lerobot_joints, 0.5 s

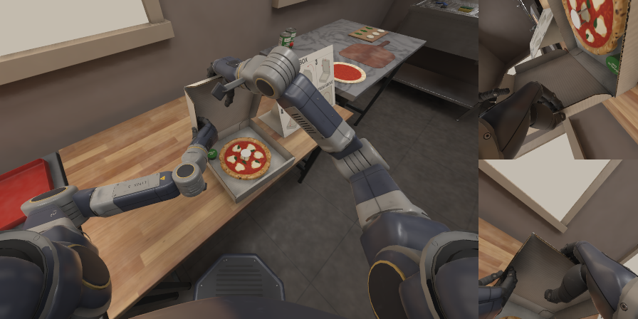R joints 15 71 -54 95 38 -68 28, 573 59 312, 38 27 -88, 72 52 47, 72, tips 15 3 124, 21 91 125, 4 90 125, -13 91 121, -27 94 108. L joints 48 58 -107 117 -27 -72 1, 541 148 186, 80 57 -16, -58 82 1, 0, tips 16 -39 125, 21 -52 125, 4 -51 125, -13 -51 121, -26 -50 109. Torso joints 551. Base. Head 0 54. Camera 106 0 602, 59 0 -81, 0 -100 0
{"right_j1.pos": 14.7, "right_j2.pos": 70.6, "right_j3.pos": -53.8, "right_j4.pos": 95.5, "right_j5.pos": 38.5, "right_j6.pos": -67.8, "right_j7.pos": 27.6, "right_grip.pos": 75, "right_thumb_x.pos": 14.7, "right_thumb_y.pos": 3.2, "right_thumb_z.pos": 124.3, "right_index_x.pos": 20.9, "right_index_y.pos": 90.8, "right_index_z.pos": 125.1, "right_middle_x.pos": 4.0, "right_middle_y.pos": 90.5, "right_middle_z.pos": 125.0, "right_ring_x.pos": -13.1, "right_ring_y.pos": 90.7, "right_ring_z.pos": 121.0, "right_little_x.pos": -27.3, "right_little_y.pos": 93.6, "right_little_z.pos": 107.5, "left_j1.pos": 48.1, "left_j2.pos": 58.2, "left_j3.pos": -106.5, "left_j4.pos": 117.0, "left_j5.pos": -26.9, "left_j6.pos": -71.6, "left_j7.pos": 0.9, "left_grip.pos": 0, "left_thumb_x.pos": 15.8, "left_thumb_y.pos": -38.6, "left_thumb_z.pos": 124.5, "left_index_x.pos": 21.3, "left_index_y.pos": -52.1, "left_index_z.pos": 124.7, "left_middle_x.pos": 4.2, "left_middle_y.pos": -51.0, "left_middle_z.pos": 125.0, "left_ring_x.pos": -12.5, "left_ring_y.pos": -50.9, "left_ring_z.pos": 121.4, "left_little_x.pos": -26.3, "left_little_y.pos": -50.1, "left_little_z.pos": 108.7, "t1.pos": 550.6, "forward.pos": 0.0, "left.pos": 0.0, "turn_left.pos": 0.0, "pan.pos": 0.1, "tilt.pos": 53.9}

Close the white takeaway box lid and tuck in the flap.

{"right_j1.pos": 14.8, "right_j2.pos": 70.3, "right_j3.pos": -53.9, "right_j4.pos": 95.5, "right_j5.pos": 38.3, "right_j6.pos": -67.7, "right_j7.pos": 27.5, "right_grip.pos": 74, "right_thumb_x.pos": 14.8, "right_thumb_y.pos": 3.7, "right_thumb_z.pos": 124.3, "right_index_x.pos": 20.9, "right_index_y.pos": 88.4, "right_index_z.pos": 125.4, "right_middle_x.pos": 4.0, "right_middle_y.pos": 90.2, "right_middle_z.pos": 124.9, "right_ring_x.pos": -12.5, "right_ring_y.pos": 90.4, "right_ring_z.pos": 121.9, "right_little_x.pos": -27.4, "right_little_y.pos": 90.4, "right_little_z.pos": 109.0, "left_j1.pos": 48.7, "left_j2.pos": 58.1, "left_j3.pos": -106.3, "left_j4.pos": 117.0, "left_j5.pos": -26.9, "left_j6.pos": -71.0, "left_j7.pos": 1.5, "left_grip.pos": 14, "left_thumb_x.pos": 15.6, "left_thumb_y.pos": -29.0, "left_thumb_z.pos": 124.8, "left_index_x.pos": 21.3, "left_index_y.pos": -62.1, "left_index_z.pos": 125.1, "left_middle_x.pos": 4.3, "left_middle_y.pos": -60.3, "left_middle_z.pos": 125.0, "left_ring_x.pos": -12.5, "left_ring_y.pos": -59.6, "left_ring_z.pos": 121.6, "left_little_x.pos": -27.1, "left_little_y.pos": -61.2, "left_little_z.pos": 109.0, "t1.pos": 550.5, "forward.pos": 0.2, "left.pos": 0.0, "turn_left.pos": 0.0, "pan.pos": 0.1, "tilt.pos": 53.9}
